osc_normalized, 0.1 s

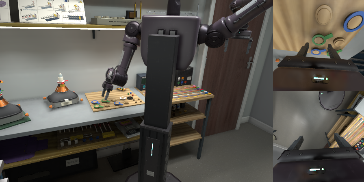R 286 -362 505, 0 0 -100, 19 98 0, 110. L 213 542 59, -27 22 -94, -64 -77 0, 66. Base. Camera -1006 -219 661, 87 34 -36, 38 -93 3

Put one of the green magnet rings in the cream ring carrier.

[0.000, 0.000, 0.000, 0.000, 0.000, 0.000, -1.00, 0.000, -0.002, -0.034, -0.001, 0.001, 0.014, -0.21, 0.000, 0.000, 0.000]
